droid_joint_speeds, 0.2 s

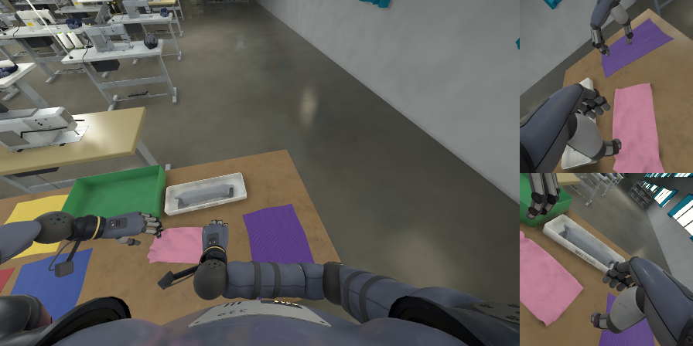R joints 18 -2 -85 108 -26 -95 69, 302 153 185, 16 7 -99, 96 22 17, 52, tips 15 13 124, 21 80 125, 4 81 125, -12 81 122, -27 83 109. L joints 59 97 -101 114 130 -32 -87, 308 374 197, 2 -5 -100, -41 91 -5, 51, tips 15 -14 124, 21 -80 125, 4 -80 125, -13 -81 121, -27 -83 110. Torso joints 881. Base. Head 0 52. Camera 125 1 785, 61 0 -79, 0 -100 0

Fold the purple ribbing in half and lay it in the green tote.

[0.10, 0.28, 0.26, 0.13, 0.34, 0.14, -0.19, 0.44, 0.000, 0.000, 0.000, 0.000, 0.005, 0.000, 0.000, 0.005, 0.000, 0.000, 0.005, 0.000, 0.000, 0.007, 0.000, -0.20, -0.26, 0.06, 0.19, -0.68, 0.71, 1.15, 0.44, 0.000, 0.000, 0.000, 0.000, -0.006, 0.000, 0.000, 0.000, 0.000, 0.000, -0.008, 0.000, 0.000, -0.006, 0.000, 0.000, 0.000, 0.000, 0.00, 0.00, 0.00]
